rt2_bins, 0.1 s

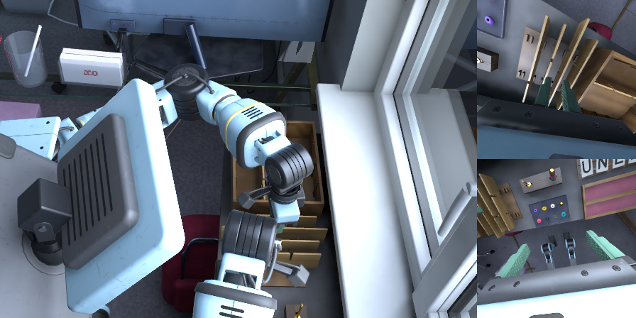R 495 -63 260, 0 0 -100, 0 -100 0, 110. L 588 191 105, 1 2 -100, -16 99 2, 21. Base. Camera 422 -515 1228, 6 61 -79, 100 -1 7

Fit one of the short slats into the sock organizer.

0 128 128 128 128 128 128 0 129 124 127 128 128 120 206 128 128 128
